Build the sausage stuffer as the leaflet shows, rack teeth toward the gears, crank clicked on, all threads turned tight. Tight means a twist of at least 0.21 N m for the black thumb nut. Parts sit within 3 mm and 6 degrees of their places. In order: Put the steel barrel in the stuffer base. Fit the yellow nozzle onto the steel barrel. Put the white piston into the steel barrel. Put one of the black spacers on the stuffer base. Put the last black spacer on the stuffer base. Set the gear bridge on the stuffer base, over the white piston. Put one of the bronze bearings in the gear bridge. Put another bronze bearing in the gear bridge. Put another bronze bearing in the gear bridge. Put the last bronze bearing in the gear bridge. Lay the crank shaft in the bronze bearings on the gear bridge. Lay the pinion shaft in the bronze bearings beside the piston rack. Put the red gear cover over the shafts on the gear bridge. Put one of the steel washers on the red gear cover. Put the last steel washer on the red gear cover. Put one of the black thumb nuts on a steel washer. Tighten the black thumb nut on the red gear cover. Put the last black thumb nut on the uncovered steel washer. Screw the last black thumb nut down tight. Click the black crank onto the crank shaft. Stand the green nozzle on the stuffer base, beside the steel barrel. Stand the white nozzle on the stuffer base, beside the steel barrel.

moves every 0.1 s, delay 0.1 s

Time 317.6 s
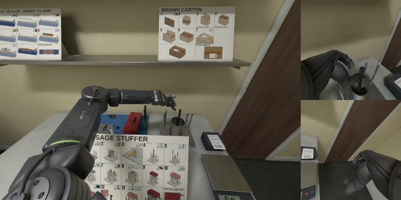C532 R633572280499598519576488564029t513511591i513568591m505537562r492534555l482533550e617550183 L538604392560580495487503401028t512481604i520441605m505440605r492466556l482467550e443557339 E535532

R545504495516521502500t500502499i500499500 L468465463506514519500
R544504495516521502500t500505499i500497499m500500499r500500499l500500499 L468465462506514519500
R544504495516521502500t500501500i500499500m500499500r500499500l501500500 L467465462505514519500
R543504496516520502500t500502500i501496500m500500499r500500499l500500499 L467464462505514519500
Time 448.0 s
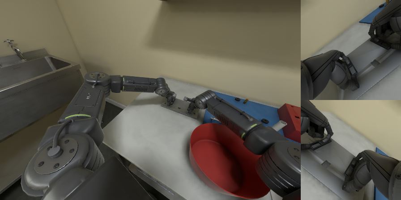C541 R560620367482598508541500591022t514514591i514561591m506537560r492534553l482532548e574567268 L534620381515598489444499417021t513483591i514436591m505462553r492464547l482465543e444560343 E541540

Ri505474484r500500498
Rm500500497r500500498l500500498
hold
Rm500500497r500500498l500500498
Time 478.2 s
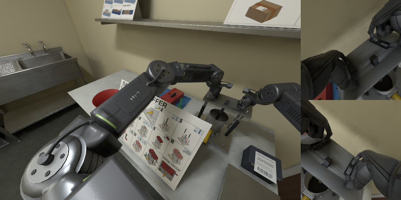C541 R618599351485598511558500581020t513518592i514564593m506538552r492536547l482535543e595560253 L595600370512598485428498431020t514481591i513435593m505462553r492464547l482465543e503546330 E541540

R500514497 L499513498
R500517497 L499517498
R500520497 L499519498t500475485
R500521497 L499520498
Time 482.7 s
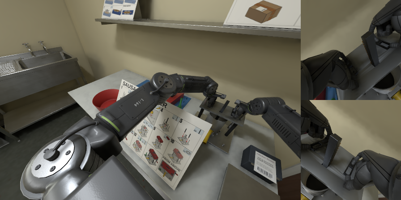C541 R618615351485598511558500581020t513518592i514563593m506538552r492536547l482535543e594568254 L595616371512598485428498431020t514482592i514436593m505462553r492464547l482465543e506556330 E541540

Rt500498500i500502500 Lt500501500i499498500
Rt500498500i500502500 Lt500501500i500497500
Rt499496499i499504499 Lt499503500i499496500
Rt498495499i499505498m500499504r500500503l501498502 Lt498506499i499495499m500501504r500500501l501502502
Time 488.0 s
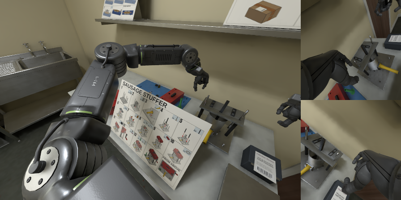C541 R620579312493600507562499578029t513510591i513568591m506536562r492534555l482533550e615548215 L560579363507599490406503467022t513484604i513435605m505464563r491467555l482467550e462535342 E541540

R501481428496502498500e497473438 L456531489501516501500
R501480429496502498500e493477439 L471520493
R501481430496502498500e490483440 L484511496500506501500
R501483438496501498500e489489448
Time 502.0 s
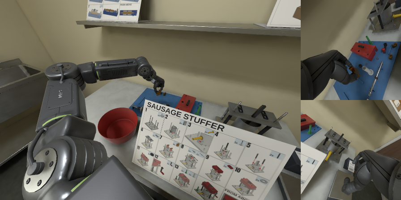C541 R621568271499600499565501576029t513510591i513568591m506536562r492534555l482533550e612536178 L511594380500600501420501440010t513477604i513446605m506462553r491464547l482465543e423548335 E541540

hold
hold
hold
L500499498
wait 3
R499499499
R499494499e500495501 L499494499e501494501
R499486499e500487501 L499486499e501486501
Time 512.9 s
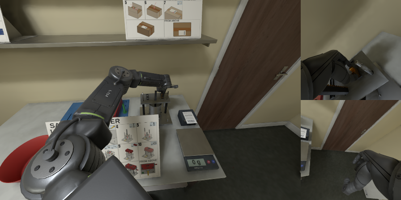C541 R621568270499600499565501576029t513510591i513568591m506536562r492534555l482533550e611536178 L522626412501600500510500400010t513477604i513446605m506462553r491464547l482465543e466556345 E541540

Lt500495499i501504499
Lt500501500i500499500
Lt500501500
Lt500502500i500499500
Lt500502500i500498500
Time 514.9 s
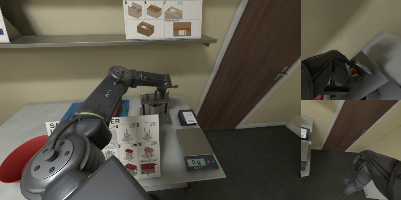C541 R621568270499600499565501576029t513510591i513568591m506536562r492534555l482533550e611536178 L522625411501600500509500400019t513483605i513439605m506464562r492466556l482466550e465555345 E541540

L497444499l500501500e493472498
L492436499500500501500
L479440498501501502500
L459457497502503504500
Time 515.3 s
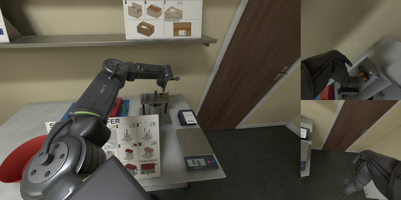C541 R621568270499600499565501576029t513510591i513568591m506536562r492534555l482533550e611536178 L521609412501600501509500400021t513484605i513437605m506464562r492466556l482467550e462547344 E541540

L441476496503504505500
L429490495503505506500
L425497495503505506500
L424500495503505507500
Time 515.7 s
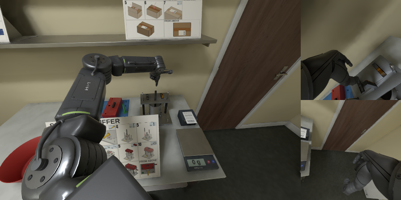C541 R621568270499600499565501576029t513510591i513568591m506536562r492534555l482533550e611536178 L506598411496600504506504400021t513484605i513437605m506464562r492466556l482467550e446543342 E541540

L429500495503505506500
L438500495503504506500
L453500495502503504500
L472500497
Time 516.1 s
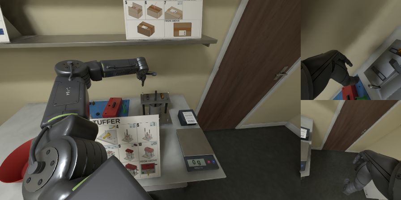C541 R621568271499600499565501576029t513510591i513568591m506536562r492534555l482533550e612536178 L483598410490599508500508400021t513484605i513437605m506464562r492466556l482467550e427547336 E541540

hold
hold
hold
hold
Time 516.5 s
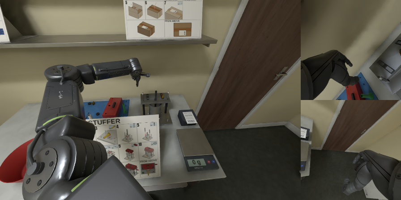C541 R621568271499600499565501576029t513510591i513568591m506536562r492534555l482533550e612536178 L476598410488599509498509400021t513484605i513437605m506464562r492466556l482467550e422549334 E541540

hold
hold
hold
L500499498
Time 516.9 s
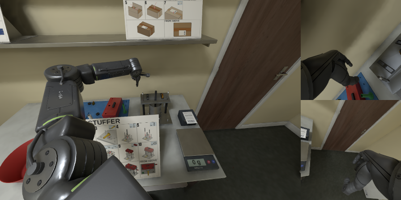C541 R621568271499600499565501576029t513510591i513568591m506536562r492534555l482533550e612536178 L476598410488599509498509400021t513484605i513437605m506464562r492466556l482467550e422549334 E541540

hold
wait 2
B498502499
B492507497
B482515494
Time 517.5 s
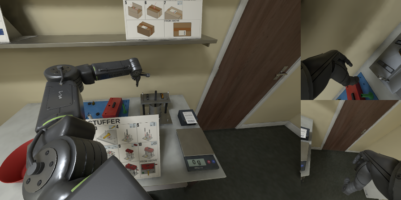C541 R621568271499600499565501576029t513510591i513568591m506536562r492534555l482533550e612536178 L476598409488599509498509400021t513484605i513437605m506464562r492466556l482467550e421549334 E541540

B472524490
B464531487
B458536485
B454540484
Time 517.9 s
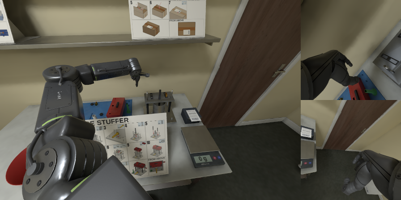C541 R620568270499600499565501576029t513510591i513568591m506536562r492534555l482533550e614536179 L475598409488599509498509400021t513484605i513437605m506464562r492466556l482467550e422550333 E540540

B452542483
B452541483
B455538485
B461534487
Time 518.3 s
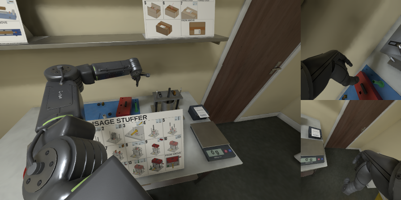C541 R621568271499600499565501576029t513510591i513568591m506536562r492534555l482533550e616536179 L476598410488599509498509400021t513484605i513437605m506464562r492466556l482467550e425549334 E541540

B468528489
B476521491
B486512495
B493505497
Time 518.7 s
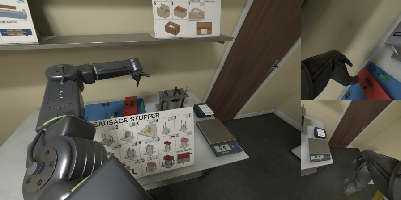C540 R622568271500600499565501576029t513510591i513568591m506536562r492534555l482533550e615536179 L477598410488599509498509400021t513484605i513437605m506464562r492466556l482467550e425549334 E541540

B491506497
B482512494
B471520490
B462526486
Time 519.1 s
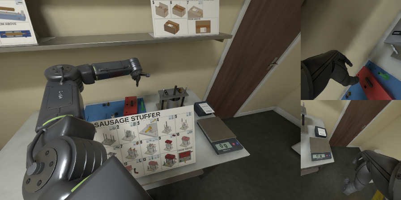C541 R620569270498600499565502576029t513510591i513568591m506536562r492534555l482533550e610536178 L475598409487599509498509400021t513484605i513437605m506464562r492466556l482467550e420549333 E540540

B455532483
B450535482
B448536481
B448536481
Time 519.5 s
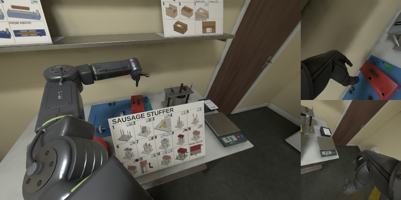C540 R621568270499600499565501576029t513510591i513568591m506536562r492534555l482533550e616536180 L476598409488599509498509400021t513484605i513437605m506464562r492466556l482467550e424550334 E541540

B451534482
B457530485
B465524488
B474518491
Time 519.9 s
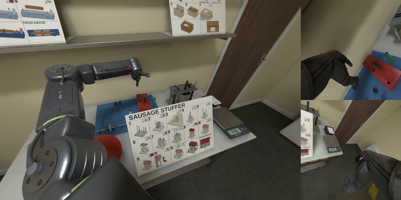C540 R622568271500600499565501576029t513510591i513568591m506536562r492534555l482533550e616536180 L476598410488599509498509400021t513484605i513437605m506464562r492466556l482467550e425549335 E541540

B485511494
hold
hold
hold
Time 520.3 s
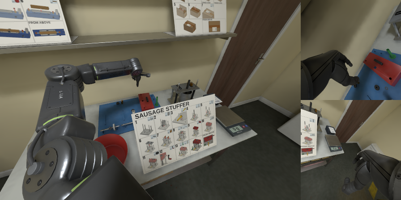C540 R622568271499600499565501576029t513510591i513568591m506536562r492534555l482533550e613537178 L477598410488599509498509400021t513484605i513437605m506464562r492466556l482467550e423549334 E541540

hold
L496498497501500500500
hold
hold
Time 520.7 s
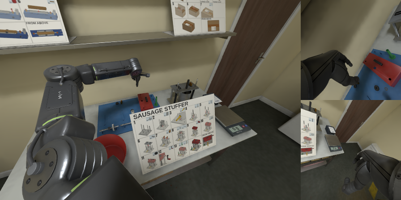C541 R621568270499600499565501576029t513510591i513568591m506536562r492534555l482533550e612536178 L476598409488599509498509400021t513484605i513437605m506464562r492466556l482467550e421549334 E540540

hold
hold
hold
hold
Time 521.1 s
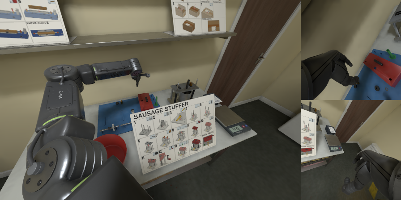C541 R621568271499600499565501576029t513510591i513568591m506536562r492534555l482533550e612536178 L476598410488599510498509400021t513484605i513437605m506464562r492466556l482467550e421549334 E541540

hold
R499500499 L499500499
R500504499e500504501 L500504499e502504501
R500510499e500510501 L500510499e502510501
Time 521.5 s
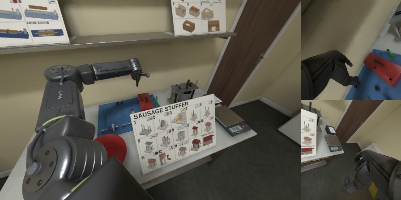C541 R621568271499600499565501576029t513510591i513568591m506536562r492534555l482533550e612536178 L476598410488599510498509400021t513484605i513437605m506464562r492466556l482467550e422549334 E541540

R500517499e500518501 L500517499e501518501
R500524499e501524501 L500523499e501524501
R499531499e501528500 L500530499e502526501
R499532498e501529500 L500531498e502528501
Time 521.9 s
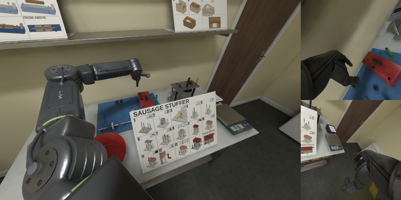C541 R621568271499600499565501576029t513510591i513568591m506536562r492534555l482533550e612535178 L476598410488599510498509400021t513484605i513437605m506464562r492466556l482467550e422548334 E541540

R500531498e500528500 L500530498e501527501
R500528498e500528501 L500527498e501527501
R500527499e500528501 L499527499e501528501
R500527499e500529501 L499527499e501529501
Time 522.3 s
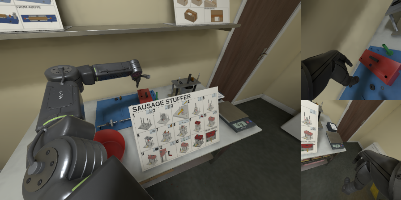C541 R621570271499600499565501576029t513510591i513568591m506536562r492534555l482533550e612536178 L476600409488599510498509400021t513484605i513437605m506464562r492466556l482467550e422549334 E541540

R500529499e500530501 L499529499e501530501
R500530499e500530501 L500529499e501530501
R499529499e500530501 L500529499e501530501
R499529498e500530501 L500529499e501530501
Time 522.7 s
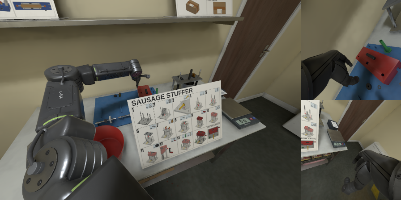C541 R621570271499600499565501576029t513510591i513568591m506536562r492534555l482533550e612536178 L476599410488599510498509400021t513484605i513437605m506464562r492466556l482467550e422548334 E541540

R499529498e500530501 L500529499e501530501
R500530499e500530501 L500529499e501530501
R500531499e501530501 L500530499e501530501
R500526499e500527501 L500526499e501526501
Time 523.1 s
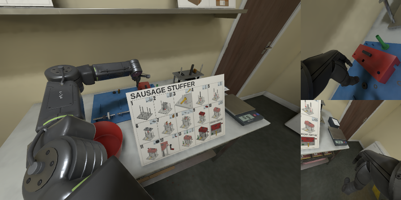C541 R621570271499600499565501576029t513510591i513568591m506536562r492534555l482533550e612536178 L476599410488599510498509400021t513484605i513437605m506464562r492466556l482467550e422548334 E541540

R500524499e500526501 L499524499e501526500
R499520499e499525502 L499520498e500526500
R499516499e500520502 L499515498e500521500
hold
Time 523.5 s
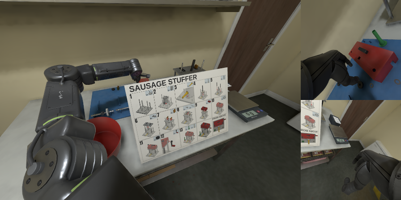C541 R621568271499600499565501576029t513510591i513568591m506536562r492534555l482533550e612535178 L476598410488599510498509400021t513484605i513437605m506464562r492466556l482467550e422548334 E541540

hold
hold
R500501498
hold
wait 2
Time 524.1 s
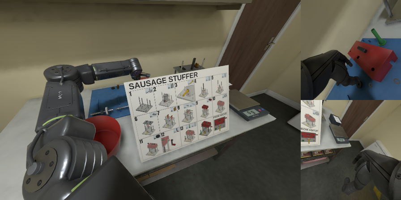C541 R621568271499600499565501576029t513510591i513568591m506536562r492534555l482533550e612536178 L476598409488599510498509400021t513484605i513437605m506464562r492466556l482467550e422549334 E541540

L489503506501501501500
L477506513501502502500
L463510522502503503500
L452513527502503504500
L446514531503503504500
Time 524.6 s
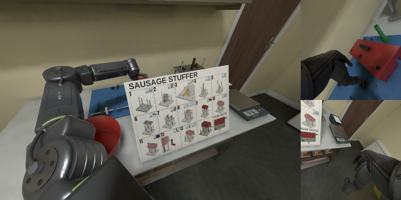C541 R621568271499600499565501576029t513510591i513568591m506536562r492534555l482533550e612537178 L470600413486598511496510401021t513484605i513437605m506464562r492466556l482467550e420551333 E541540

L443515533504504504500
L442515534504504504500
L442515534504504505500
L442515533504504505500
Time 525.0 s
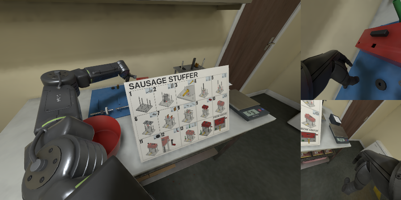C541 R621568271499600499565501576029t513510591i513568591m506536562r492534555l482533550e612537178 L453605424482597514491512401021t513484605i513437605m506464562r492466556l482467550e418554332 E541540

L444514533504504505500
L450512529504503504500
L458509524504503504500
L473505515
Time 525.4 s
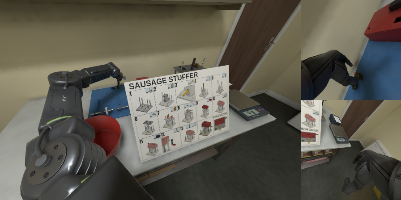C541 R621568271499600499565501576029t513510591i513568591m506536562r492534555l482533550e612537178 L435610435478596517486515402021t513484605i513437605m506464562r492466556l482467550e421555334 E541540

L485502508
hold
hold
hold
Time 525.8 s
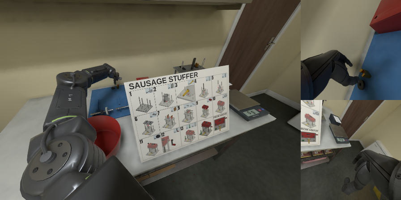C541 R621568271499600499565501576029t513510591i513568591m506536562r492534555l482533550e612537178 L428611439477595520484517403021t513484605i513437605m506464562r492466556l482467550e424557335 E541540

hold
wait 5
L502511499500498500500
L504524499500497500500
L504531500500497500500
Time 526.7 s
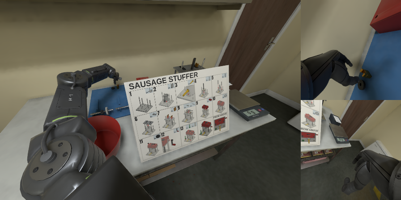C541 R621568271499600499565501576029t513510591i513568591m506536562r492534555l482533550e612537178 L428612439476595520485517403021t513484605i513437605m506464562r492466556l482467550e424557336 E541540

L502529499
L501519499
hold
hold
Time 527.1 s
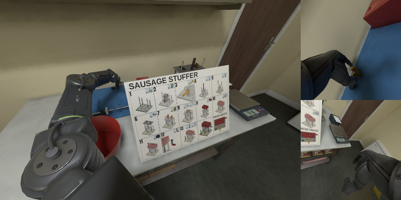C541 R621568271499600499565501576029t513510591i513568591m506536562r492534555l482533550e612536178 L429622439476595519487517402021t513484605i513437605m506464562r492466556l482467550e428561337 E541540

hold
hold
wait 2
L501499498
hold
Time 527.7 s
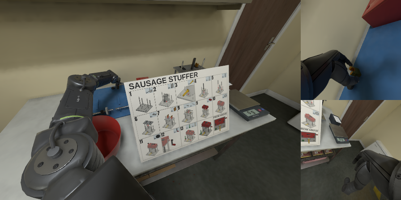C541 R621568271499600499565501576029t513510591i513568591m506536562r492534555l482533550e612537178 L429623440476595519487517402021t513484605i513437605m506464562r492466556l482467550e428561338 E541540

hold
hold
Lt500497500i500503500
Lt500495500i500505500
Lt500495500i500505500
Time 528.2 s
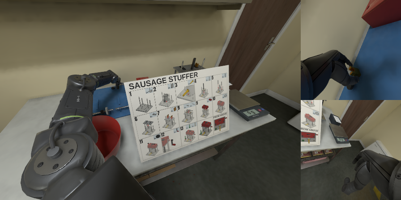C541 R621568271499600499565501576029t513510591i513568591m506536562r492534555l482533550e612537178 L429623439476595519487517402019t513483605i513438606m506464562r492466556l482467550e428561338 E541540

Lt500495500i500506500
Lt500496500i500506500
Lt499496500i500506500
Lt500498499i500504499
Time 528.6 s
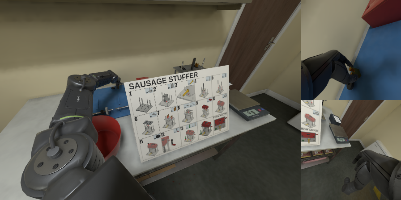C541 R621568271499600499565501576029t513510591i513568591m506536562r492534555l482533550e612537178 L429623439476595519487517402012t513478605i513443606m506464562r492466556l482467550e428561338 E541540

L500499499t500492498i501509497m500500499r500500498l500500499
Lt501486496i502514495m500500497l501500498
Lt501484495i502514495r500500497
Li502514496m500500497l501499498
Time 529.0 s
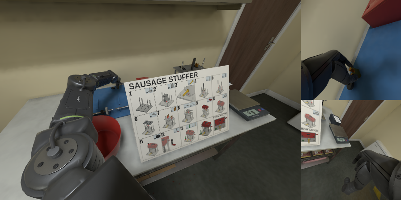C541 R621568271499600499565501576029t513510591i513568591m506536562r492534555l482533550e612537178 L429623440476595519487517402010t513478604i513446605m506464560r492466554l482467548e428561338 E541540

Lm500500497r500500498l501500498
Lr500500498l500500498
Lm500500497r500500498l500500498
hold
Li503515495m500500497r500500498l500499498
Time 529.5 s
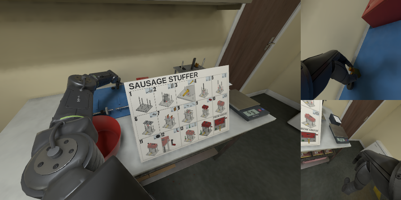C541 R621568271499600499565501576029t513510591i513568591m506536562r492534555l482533550e612537178 L429623440476595519487517402010t513476604i512445605m506463556r492466551l482467545e428561338 E541540

hold
L500494498
L500486498t502485496m500499499r500499498l500499499
L500478498
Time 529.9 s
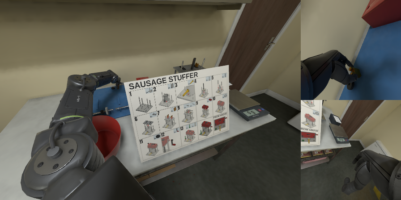C541 R621568271499600499565501576029t513510591i513568591m506536562r492534555l482533550e612537178 L429622439476595519487517402010t513477604i514445605m506463553r492466549l482466544e428561337 E541540

L499473499
L499476498
L500484499
Lr500499499
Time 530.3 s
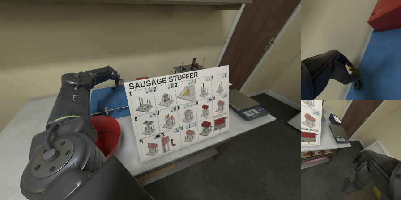C541 R621568271499600499565501576029t513510591i513568591m506536562r492534555l482533550e612537178 L429615440476595519487517402010t513477604i514445605m506463553r492466548l482465543e426559336 E541540

hold
hold
L500498498
hold
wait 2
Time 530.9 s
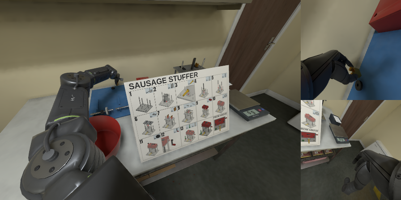C541 R621568271499600499565501576029t513510591i513568591m506536562r492534555l482533550e612537178 L429614440476595519487517402010t513477604i514445605m506463553r492465547l482465543e425558336 E541540

hold
Re500499501 L511493492e495493497
L523488485e488491494
L538481476e483489490
L549476470e483491489
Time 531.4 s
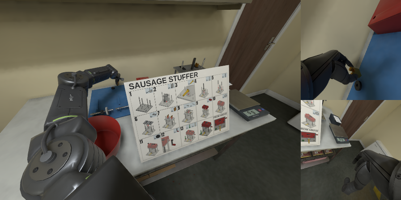C541 R621568271499600499565501576029t513510591i513568591m506536562r492534555l482533550e612536178 L432613438476595519487517402010t513477604i514445605m506463553r492465547l482465543e424556335 E541540

L555473467500501499500e486491490
L558471466
L559471465500502499500
L559471465
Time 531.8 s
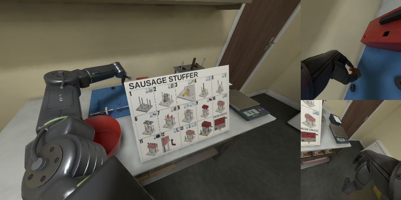C541 R621568271499600499565501576029t513510591i513568591m506536562r492534555l482533550e612536178 L448605429476595520487517402010t513477604i514445605m506462553r492465547l482465543e418554332 E541540

L559472465
L559472465500501500500
L559472465
L558472465500501500500t503484495r499499500
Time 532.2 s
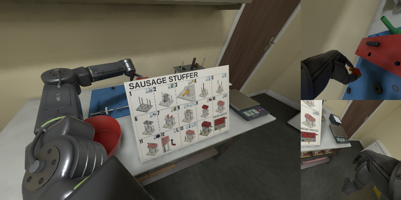C541 R621568271499600499565501576029t513510591i513568591m506536562r492534555l482533550e612536178 L467596418477595521486518403010t513477604i514445605m506462553r492465547l482465543e419552332 E541540

L552475468e521484510
L543479474499502500500
L527487482499501500500
L514493490
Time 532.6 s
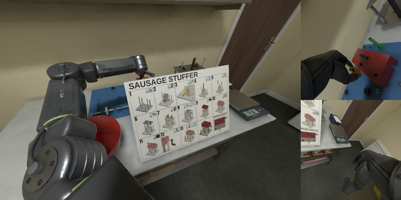C541 R621568271499600499565501576029t513510591i513568591m506536562r492534555l482533550e612536178 L484588408477595521485518403010t515477604i514445605m506462553r491464547l482465543e425547335 E541540

hold
hold
hold
L500498499t500485495
